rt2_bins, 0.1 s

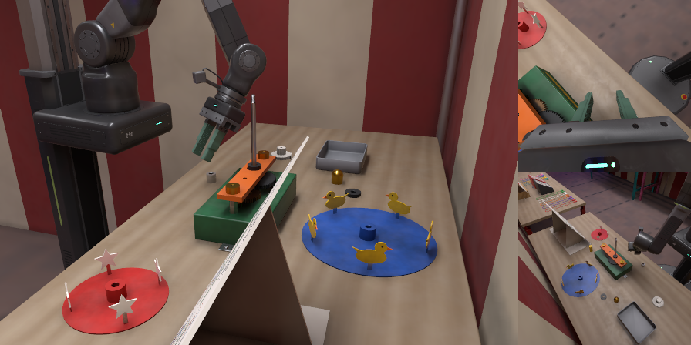R 448 -143 105, -29 -45 -84, -84 54 0, 42. Base. Camera 959 -911 426, -40 83 -38, 90 43 -1

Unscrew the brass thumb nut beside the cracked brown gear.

0 134 117 132 137 123 117 158 128 128 128
